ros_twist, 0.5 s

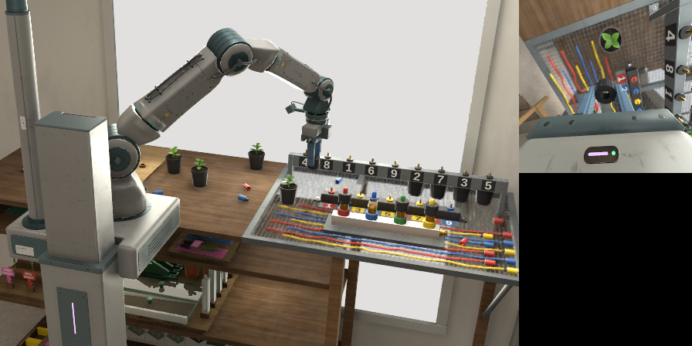R 472 -440 171, -1 0 -100, 98 -19 -1, 36. Base. Camera -1423 -758 962, 89 23 -40, 26 -97 3

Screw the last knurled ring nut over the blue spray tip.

twist: {linear: {x: -0.090, y: -0.223, z: -0.001}, angular: {x: 0.01, y: 0.00, z: 0.19}}
gripper: {position: 0.025}
cmd_vel: {linear: {x: 0.000, y: 0.000}, angular: {z: 0.000}}
